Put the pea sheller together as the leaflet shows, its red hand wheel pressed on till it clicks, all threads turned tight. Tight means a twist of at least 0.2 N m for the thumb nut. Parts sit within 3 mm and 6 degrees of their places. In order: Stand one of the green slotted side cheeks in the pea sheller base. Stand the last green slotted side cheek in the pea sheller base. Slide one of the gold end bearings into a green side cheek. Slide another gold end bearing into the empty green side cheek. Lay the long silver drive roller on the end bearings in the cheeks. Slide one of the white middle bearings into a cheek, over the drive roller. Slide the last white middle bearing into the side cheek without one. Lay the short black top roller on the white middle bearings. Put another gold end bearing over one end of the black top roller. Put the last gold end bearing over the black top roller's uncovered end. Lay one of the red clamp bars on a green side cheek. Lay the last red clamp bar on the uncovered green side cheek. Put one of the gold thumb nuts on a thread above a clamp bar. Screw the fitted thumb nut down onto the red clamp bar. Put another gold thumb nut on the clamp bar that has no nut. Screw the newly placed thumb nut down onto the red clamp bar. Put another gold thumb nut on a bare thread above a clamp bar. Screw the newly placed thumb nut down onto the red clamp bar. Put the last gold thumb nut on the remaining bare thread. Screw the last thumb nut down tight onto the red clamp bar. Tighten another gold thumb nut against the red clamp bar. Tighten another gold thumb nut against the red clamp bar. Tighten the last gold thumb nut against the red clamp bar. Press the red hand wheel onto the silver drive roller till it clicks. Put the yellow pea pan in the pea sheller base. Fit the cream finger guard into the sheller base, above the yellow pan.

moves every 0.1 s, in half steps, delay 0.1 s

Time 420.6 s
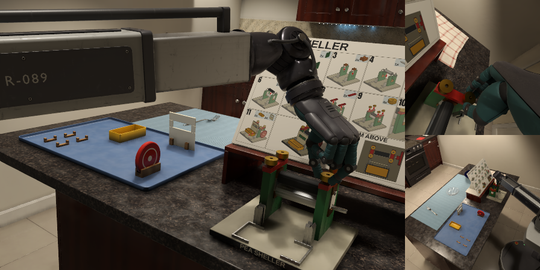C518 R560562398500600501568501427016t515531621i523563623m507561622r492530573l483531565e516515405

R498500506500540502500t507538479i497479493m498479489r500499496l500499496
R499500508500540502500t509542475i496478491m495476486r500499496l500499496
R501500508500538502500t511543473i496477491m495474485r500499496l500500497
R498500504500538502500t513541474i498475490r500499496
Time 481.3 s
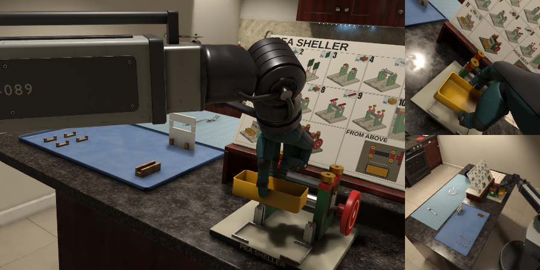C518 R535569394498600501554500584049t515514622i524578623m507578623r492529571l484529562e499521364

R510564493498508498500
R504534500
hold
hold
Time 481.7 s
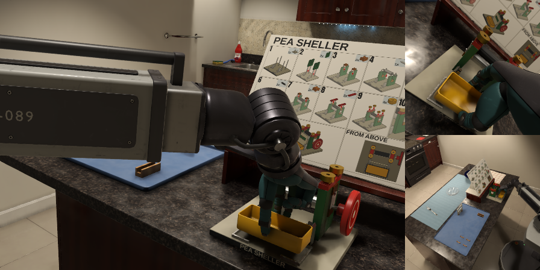C518 R537583391499600500560501580049t515514622i524578623m507578623r492529571l484529562e499532363

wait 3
R502502502
hold
hold
R500500502
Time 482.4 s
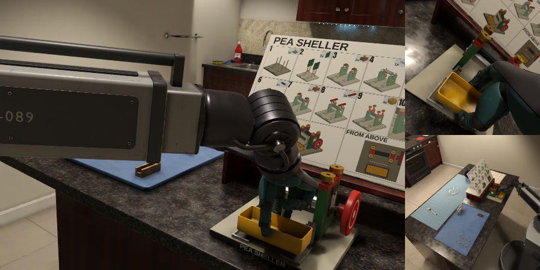C518 R537583392500600500560501580049t515514622i524578623m507578623r492529571l484529562e499532363

hold
hold
R500498504500502496500
R500496504499502490500
R498500504497500488500
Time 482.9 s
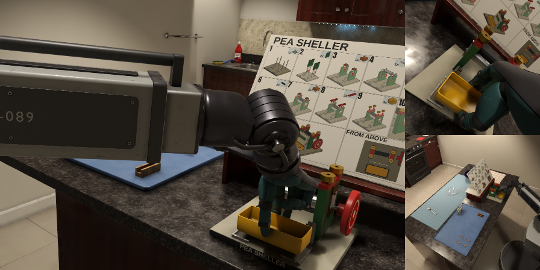C518 R537583392501600500560500580049t515514622i524578623m507578623r492529571l484529562e499532363

R500504502495500492500
R500504502496500494500
R502504502
R500506502
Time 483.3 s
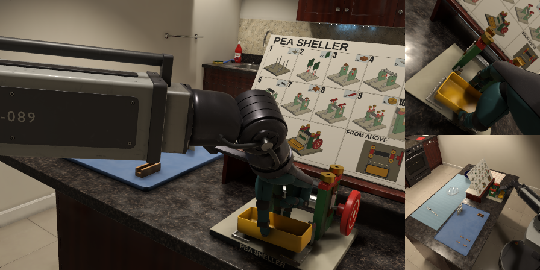C518 R537583392507600497560498580049t515514622i524578623m507578623r492529571l484529562e495532365

R502510500
R500508500
R500506502
R498504504
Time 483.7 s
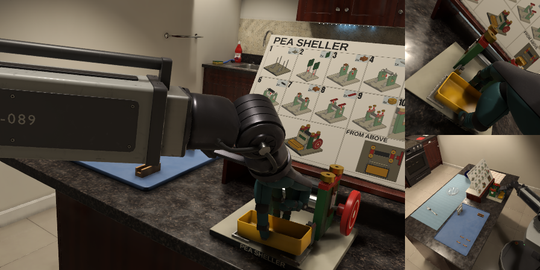C518 R537585392508600497560498580049t515514622i524578623m507578623r492529571l484529562e495534365

R496502504
R498502502502500504500
R502504500505500508500
R506508498507500510500
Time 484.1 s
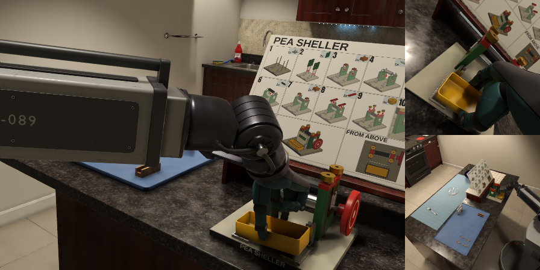C518 R536585393507600497560498580049t515514622i524578623m506578623r492529571l484529562e495534365

R506508498507500510500
R504504500505500508500
R504502500
hold
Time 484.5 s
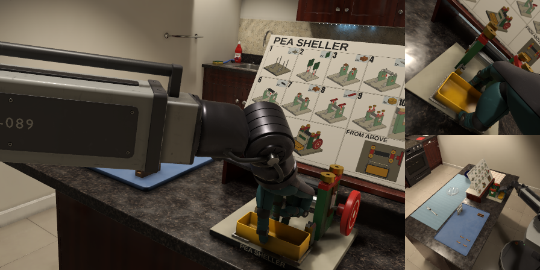C518 R537587392501600502560498580049t515514622i524578623m507578623r492529571l484529562e498535363

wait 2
R500502502t500507499i500496500m500495499r500500499l500500501
Rt500501500i500499500m500501500r500500501l499500500
Rt500499500i500501500r500500499l501500500
R502500500t500499500r500500499l501500500
Rt500499500i500501500m500501500r500500499
Rt500499500i500501500
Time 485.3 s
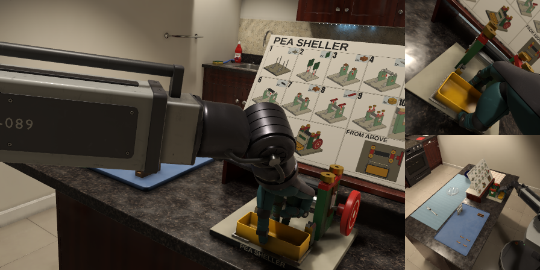C518 R537587392500600502560499580053t515512622i524580623m507580623r492529571l484529562e499535363

Rt500495500i500505500m500505500r499500500l500500501
Rt500492500i500509500m500508500r500501503l500500503
Rt500492499i499510499m500510500l499502506
Rt500496499r500501503l499502505
Rt500499500r499501503
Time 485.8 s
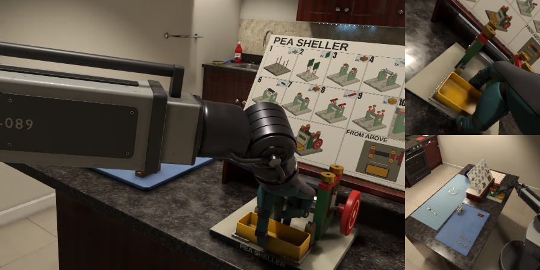C518 R537587392500600502560498580069t515505622i524589623m507588623r492529574l483529564e499535363

R500498502l500501502
R502490502r500501502l500501502
R502480502r500501502l500501502
R502476500l500501502
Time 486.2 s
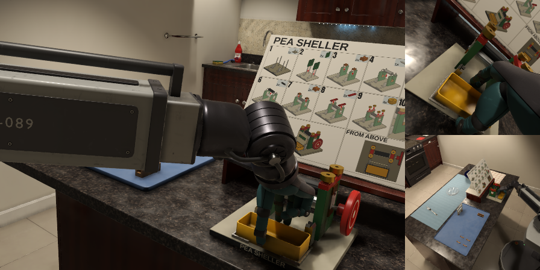C518 R537586392500600502560499580073t515504622i523591622m507591623r491531577l482531568e499535363

R500480500l500501502
R502488500
R502496502
hold
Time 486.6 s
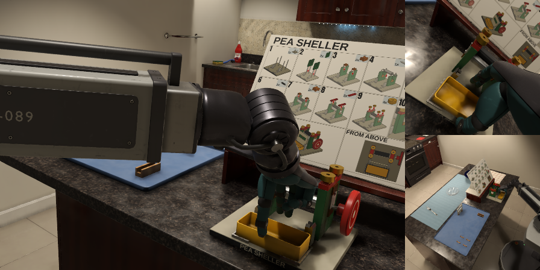C518 R537582392500600502560498580073t515504622i523591622m507591623r491531578l482532570e499531363

hold
R500478502t500502500i500498500m500498500
R500452506t500506500i500494501m500494500
R499424514t500509500i500491500m500491500
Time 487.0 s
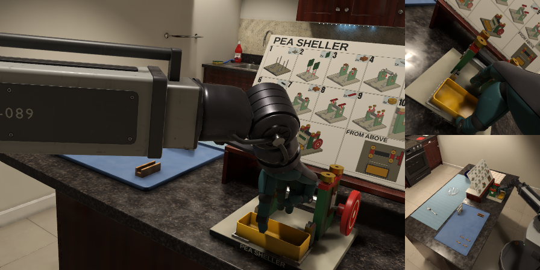C518 R537579392500600502560498580071t515504622i523590623m507590623r491531578l482532570e499530363

R496406524t500511500i500490500m500490500
R489398539502500500500i500490500m500489500
R484406553t500506500i500490500m500489500
R478416572t500505500i500490500m500489500
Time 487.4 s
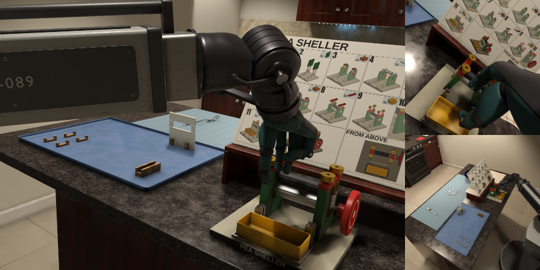C518 R535559398501600502560498580047t515516622i523578623m507577623r491531579l482532570e497515367

R474428584t500505500i500495500m500495500
R471442595t500506500i500495500m500496500
R470456601502498500500t500507500
R466470607t500501499i500496499m500497499r500500499
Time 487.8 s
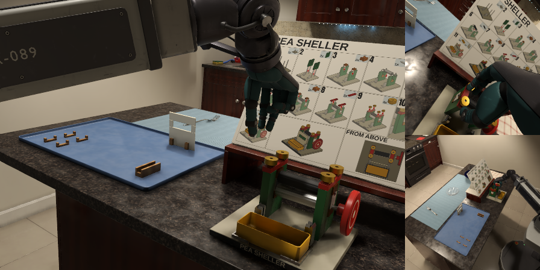C518 R529545416501600502560498580032t515522622i523569623m507569623r491531579l482532570e493503380

R466480607t500506498i500495499m499495499r500499496l501500498
R466488609t500502500i500501500m499500500r500500499l500500501
R466492609t500505499i500500501m500499500l500500501
R464500609t501508498i500497500m500497499r500499497l501500498
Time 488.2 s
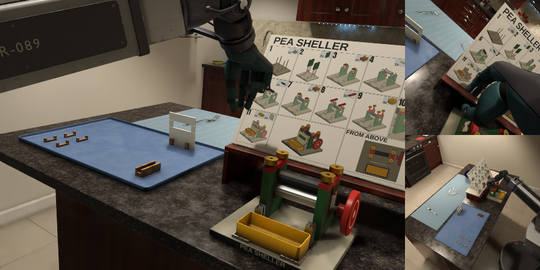C518 R522541438501600502560498580025t515527621i523566623m506566622r491531577l482532569e488499398

R464506609t500500501i500501500m500502500r500500501l500500501
R464510609502498500500r500500501
R466512607
R466518607
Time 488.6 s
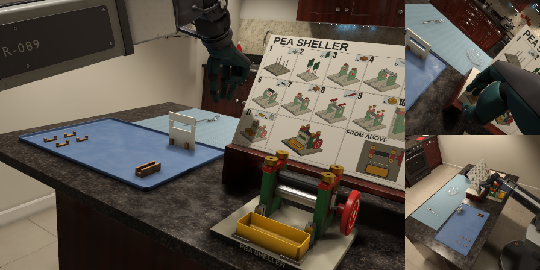C518 R514542461501600502559498580025t515528622i523567623m506568622r491531578l482532570e483499417

R466520605
R466524605
R466526605504500500500
R466528603
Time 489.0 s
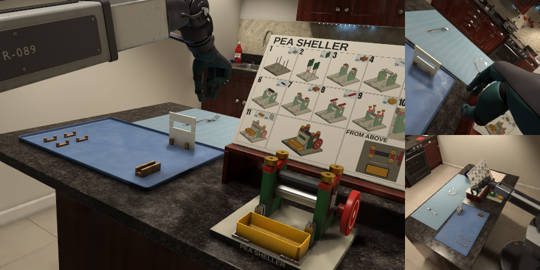C518 R506547483501600502559498581026t515527622i523568623m506568622r491531578l481532570e477502436

R466530603502498500500
R468534603
R468538601
R470540599
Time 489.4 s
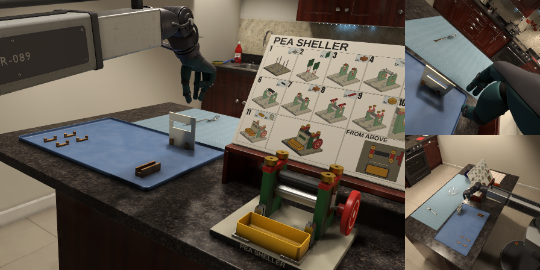C518 R499553505501600503559497581026t515527622i523568623m506568622r491531578l481532570e472507456

R471542593502500498500
R478538572
R485530545
R496518520
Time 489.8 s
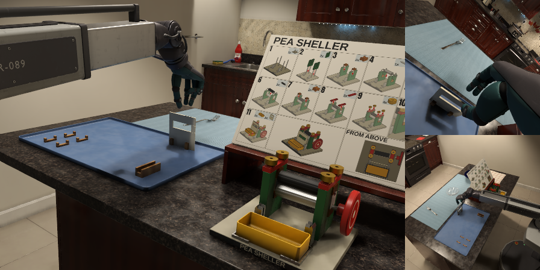C518 R493561523502600503559496581026t515527622i523568623m506568622r491531578l482532570e467514473

hold
hold
hold
hold
hold
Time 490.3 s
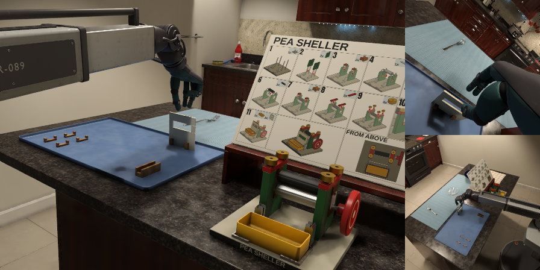C518 R492563524502600504559496581026t515527622i523568623m506568622r491531578l481532570e466516476

R504498496
hold
hold
hold
R502514500
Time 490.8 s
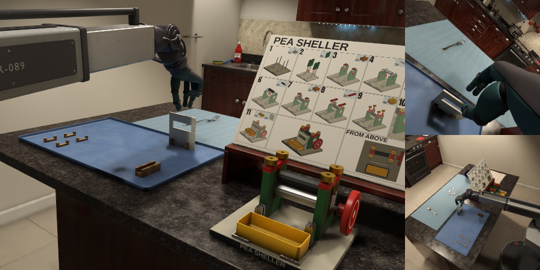C518 R492563524502600504559496581026t515527622i523568623m506568622r491531578l481532570e466516475

R504528500
R504536500
R502538500500500502500
R502534500
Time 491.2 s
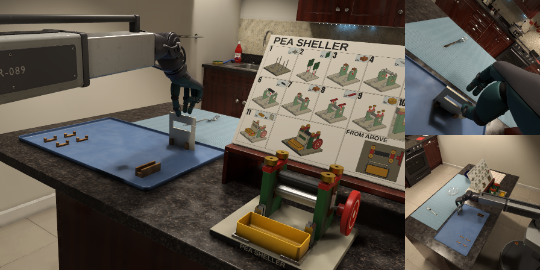C518 R492568524502600504559496581026t515527622i523568623m506568622r491531578l482532570e466520475

R502526500
R502514498
hold
hold
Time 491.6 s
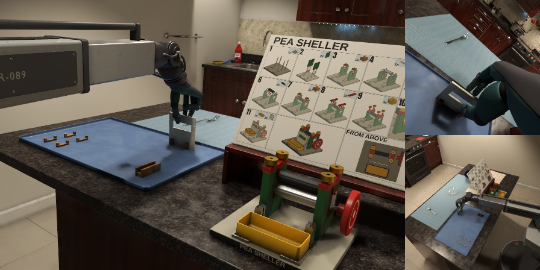C518 R492573524501600504559496581026t515527622i523568623m506568622r491531578l481532570e467525475

hold
Rt500505500i500496500m500498501
Rt500507500i500495500m500496501
Ri500494499m500496500
Rt500506499i500494499m500494499
Rm500494499
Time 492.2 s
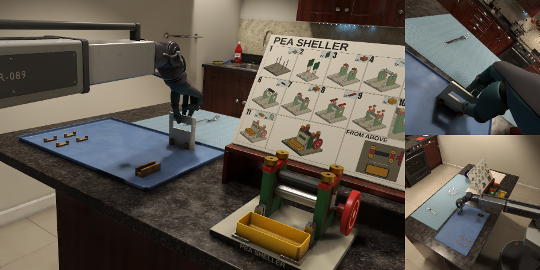C518 R492573524502600504559496581016t515533622i524563623m506565623r491531578l481532570e467525475

Rt500504500i500498500m500495500
Ri500499500m500496500
Rt499503500i500498499m500496500
Rt499504500i500496499m500496500
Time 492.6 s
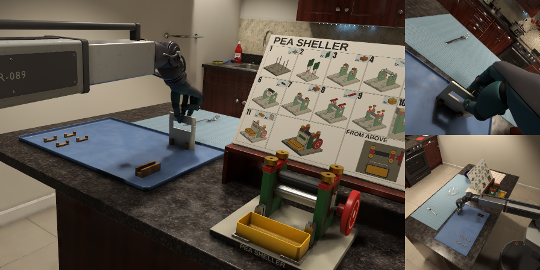C518 R492573524502600504559496581007t516538622i524559622m506559623r491531578l481532570e467525475

Rt500505500i500499500m500496500
Rt500499500i500502501m500501500
Rt500499500i500501501
R502500500t500499499i500497499
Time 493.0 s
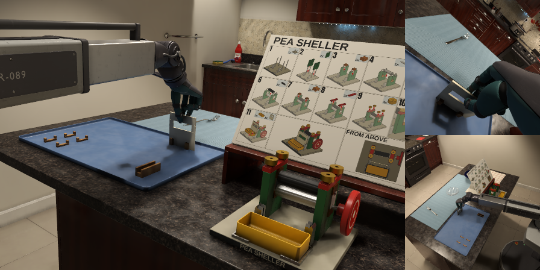C518 R492573524502600504559496581003t515540623i524558622m506556623r491531578l481532570e467525475

Ri500496499
hold
Rt500501500i500502501
Rt501510496i499499499m500496498r500500498l501500499
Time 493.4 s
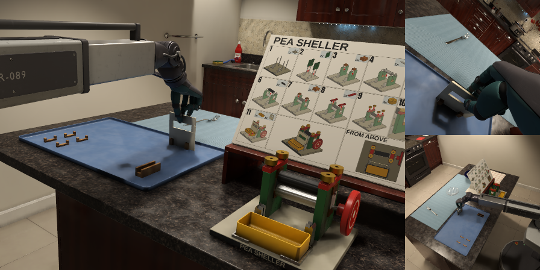C518 R492573524502600504559496581004t515538622i524555621m506557623r491531578l481532570e467525475

Rt502519492i498493498m500491496r500499496l502500497
Rt503523489i498489496m499488494l502499496
Rt503520490i498489496m499489495r500499496l502499496
Rr500499496l502499496
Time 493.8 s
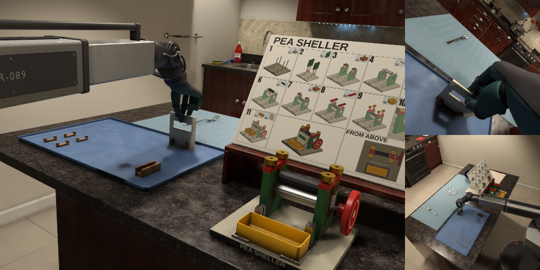C518 R492573524502600504559496581000t515542621i523556621m506556622r492531576l483531567e467525475

Rt503520490r500499496l501499496
Rr500499496l501499496
Rr500499496l501500497
Rr500499496l501500497
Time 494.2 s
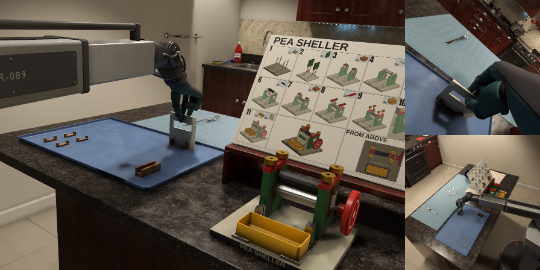C518 R492573524502600504559496581000t515542621i523556621m506556622r492529571l484530561e467525475

Rl501500503
Rl501500503
hold
Rl501500503
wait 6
R502478500
R502456496
R503438484498500500500
